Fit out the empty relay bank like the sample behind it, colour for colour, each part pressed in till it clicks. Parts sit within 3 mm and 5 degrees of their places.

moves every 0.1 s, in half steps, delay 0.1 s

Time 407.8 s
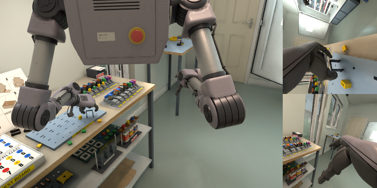C526 R542612502462581545517459589096t515488623i526605624m505606625r484606622l460602603e554578378 L421650506488582556407511464031t515486625i523421626m505459582r489460566l473462560e407589395

Lm500501504
Lm500501504
Lm500501504
Lm500501504
Lm500501505
Lm500501505
Lt501492500i499507499m500500505
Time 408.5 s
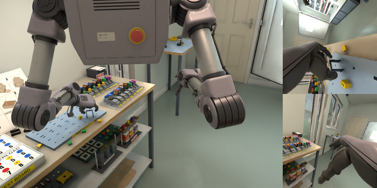C526 R542612502462581545517459589096t515488623i526605624m505606625r484606622l460602603e554578378 L421650506488582556407511464030t515486625i523421626m505461593r489460566l473462560e407589395

Li499507501m500500505
Li499508501m500500505
Li499509501m500500505
Li499512499m500500505
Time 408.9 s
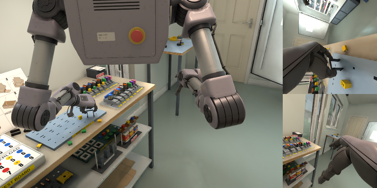C526 R542612502462581545517459589096t515488623i526605624m505606625r484606622l460602603e554578378 L421650506488582556407511464018t516479625i523430627m505461600r489460566l473462560e407589395

Li499513497m500499505
Lt501496499i499513497m500499505
Lt501492498m500499505
Lt502487497m500499505
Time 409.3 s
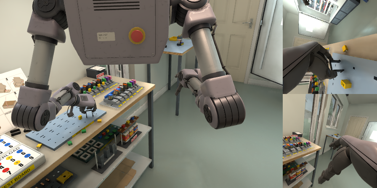C526 R542612502462581545517459589096t515488623i526605624m505606625r484606622l460602603e554578378 L421650506488582556407511464020t516483625i522436626m505460607r489460566l473462560e407589395

Lt502482496m500498505
Lt503479496m500498505
hold
hold
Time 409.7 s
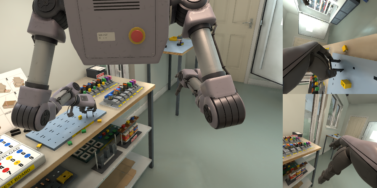C526 R542612502462581545517459589096t515488623i526605624m505606625r484606622l460602603e554578378 L421650506488582556407511464018t516478624i522432627m505458613r489460566l473462560e407589395

L500486500
L501470502
L505450509500504500500
L511438522500512500500
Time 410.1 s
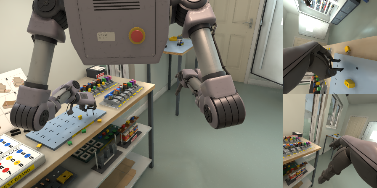C526 R542612502462581545517459589096t515488623i526605624m505606625r484606622l460602603e554578378 L421644507488582556407511465018t516477624i522431628m505458613r489460566l473462560e406588395

L522432552500524500500
L536436580500536500500
L547448599500546500500
L548464604500550500500
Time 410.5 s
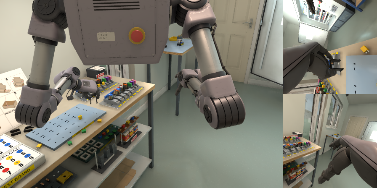C526 R542612502462581545517458589096t515488623i526605624m505606625r484606622l460602603e554578378 L428632521501582557401510487018t516477624i522431628m505458613r489460566l473462560e403595412

L550480609499554498500
L550490612499554498500
L548504604500548500500
L542514587500542500500
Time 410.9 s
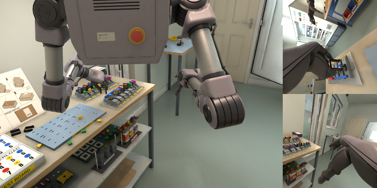C526 R542612502462581545517458589096t515488623i526605624m505606625r484606622l460602603e554578378 L439630543522582553403510524017t516477624i522431628m505458613r489460566l473462560e411598447

L528520555500526500500
L512522524500512500500
L503520500
L500510497
